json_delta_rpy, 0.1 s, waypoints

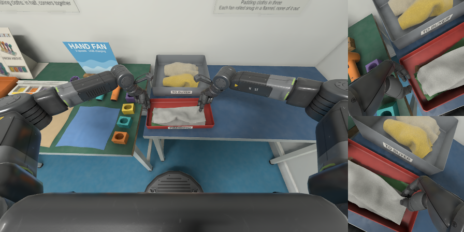R 479 -144 838, -44 21 -87, 89 0 -45, 0, tips 16 36 126, 24 49 125, 7 49 126, -10 43 56, -22 42 51. L 481 149 842, -45 -21 -87, -89 0 46, 16, tips 15 -31 124, 24 -62 125, 6 -63 125, -10 -40 66, -21 -39 59. Base. Head 0 55. Camera 81 0 1379, 54 0 -84, 0 -100 0

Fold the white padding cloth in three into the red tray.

{"right": {"position": {"x": 0.3, "y": -0.6, "z": 0.1}, "rotation": {"roll": 0.0, "pitch": -0.1, "yaw": 0.0}, "thumb": {"thumb_x": 4.2, "thumb_y": 43.1, "thumb_z": -24.0}, "index": {"index_x": -6.2, "index_y": -17.1, "index_z": -9.4}, "middle": {"middle_x": -3.5, "middle_y": -19.7, "middle_z": -13.8}, "ring": {"ring_x": 0.7, "ring_y": -0.5, "ring_z": 0.1}, "little": {"little_x": 0.7, "little_y": -1.0, "little_z": 0.8}}, "left": {"position": {"x": 0.7, "y": 4.2, "z": 0.7}, "rotation": {"roll": 0.0, "pitch": -0.6, "yaw": 0.6}, "thumb": {"thumb_x": 0.0, "thumb_y": -0.1, "thumb_z": 0.0}, "index": {"index_x": 0.0, "index_y": -0.9, "index_z": 0.0}, "middle": {"middle_x": -0.5, "middle_y": -0.3, "middle_z": 0.1}, "ring": {"ring_x": -0.3, "ring_y": -0.1, "ring_z": -0.1}, "little": {"little_x": 0.5, "little_y": -0.2, "little_z": -0.3}}, "base": {"forward": -0.3, "left": 0.6, "turn_left": 0.0}, "head": {"pan": 0.0, "tilt": -0.1}}
